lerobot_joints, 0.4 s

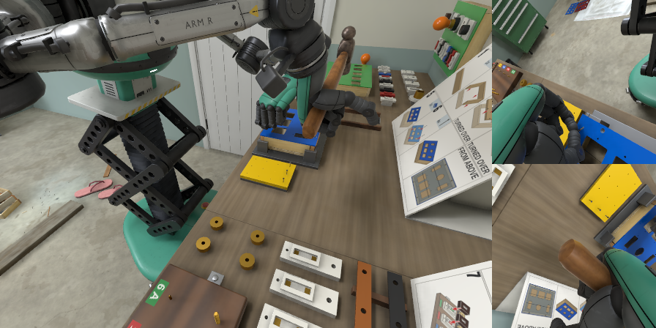R joints 94 48 -82 96 82 -63 -128, 639 -147 984, 89 18 -42, -46 31 -83, 16, tips 21 10 121, 21 41 63, 5 40 64, -10 33 61, -19 30 66. L joints 59 16 -47 87 81 -98 -68, 456 -11 874, 4 1 -100, 54 84 3, 0, tips 18 -39 106, 19 -51 108, 6 -44 69, -10 -41 61, -21 -40 56. Torso joints 223. Base. Camera 606 -530 1185, -31 72 -62, 92 39 -2
{"right_j1.pos": 94.4, "right_j2.pos": 48.4, "right_j3.pos": -81.5, "right_j4.pos": 95.9, "right_j5.pos": 81.8, "right_j6.pos": -62.8, "right_j7.pos": -128.1, "right_grip.pos": 16, "right_thumb_x.pos": 20.9, "right_thumb_y.pos": 9.8, "right_thumb_z.pos": 121.0, "right_index_x.pos": 20.5, "right_index_y.pos": 41.5, "right_index_z.pos": 63.1, "right_middle_x.pos": 5.3, "right_middle_y.pos": 39.6, "right_middle_z.pos": 63.9, "right_ring_x.pos": -10.3, "right_ring_y.pos": 33.2, "right_ring_z.pos": 61.3, "right_little_x.pos": -19.5, "right_little_y.pos": 30.3, "right_little_z.pos": 65.8, "left_j1.pos": 58.9, "left_j2.pos": 15.9, "left_j3.pos": -46.5, "left_j4.pos": 86.6, "left_j5.pos": 80.8, "left_j6.pos": -98.4, "left_j7.pos": -67.5, "left_grip.pos": 0, "left_thumb_x.pos": 17.5, "left_thumb_y.pos": -39.3, "left_thumb_z.pos": 106.4, "left_index_x.pos": 19.2, "left_index_y.pos": -51.3, "left_index_z.pos": 107.7, "left_middle_x.pos": 6.2, "left_middle_y.pos": -43.6, "left_middle_z.pos": 69.5, "left_ring_x.pos": -9.7, "left_ring_y.pos": -40.8, "left_ring_z.pos": 61.5, "left_little_x.pos": -21.4, "left_little_y.pos": -39.8, "left_little_z.pos": 55.9, "t1.pos": 223.0, "forward.pos": 0.0, "left.pos": 0.0, "turn_left.pos": 0.0}

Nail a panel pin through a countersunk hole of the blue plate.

{"right_j1.pos": 93.2, "right_j2.pos": 47.8, "right_j3.pos": -81.1, "right_j4.pos": 96.7, "right_j5.pos": 83.0, "right_j6.pos": -61.7, "right_j7.pos": -129.5, "right_grip.pos": 16, "right_thumb_x.pos": 21.2, "right_thumb_y.pos": 10.2, "right_thumb_z.pos": 121.1, "right_index_x.pos": 20.6, "right_index_y.pos": 41.2, "right_index_z.pos": 61.9, "right_middle_x.pos": 4.9, "right_middle_y.pos": 41.8, "right_middle_z.pos": 60.4, "right_ring_x.pos": -11.1, "right_ring_y.pos": 34.7, "right_ring_z.pos": 54.9, "right_little_x.pos": -17.4, "right_little_y.pos": 29.9, "right_little_z.pos": 65.5, "left_j1.pos": 51.4, "left_j2.pos": 23.5, "left_j3.pos": -43.3, "left_j4.pos": 103.3, "left_j5.pos": 74.7, "left_j6.pos": -88.0, "left_j7.pos": -66.7, "left_grip.pos": 0, "left_thumb_x.pos": 17.2, "left_thumb_y.pos": -40.9, "left_thumb_z.pos": 105.0, "left_index_x.pos": 19.4, "left_index_y.pos": -49.0, "left_index_z.pos": 106.3, "left_middle_x.pos": 6.1, "left_middle_y.pos": -43.6, "left_middle_z.pos": 69.9, "left_ring_x.pos": -9.9, "left_ring_y.pos": -41.2, "left_ring_z.pos": 62.0, "left_little_x.pos": -20.6, "left_little_y.pos": -40.0, "left_little_z.pos": 56.1, "t1.pos": 223.1, "forward.pos": 0.0, "left.pos": 0.0, "turn_left.pos": 0.0}
